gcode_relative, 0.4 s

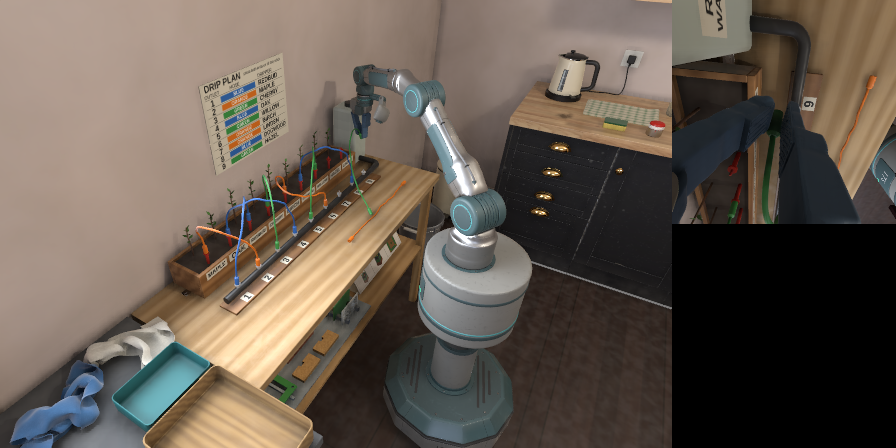R 495 -515 192, -1 2 -100, -88 47 2, 12. Base. Camera 170 1177 1001, 21 -78 -60, -97 -25 -1

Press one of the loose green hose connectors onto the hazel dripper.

G91 G1 X68.0 Y70.2 Z1.4 A13.9 B-6.5 C-3.6 S0.0
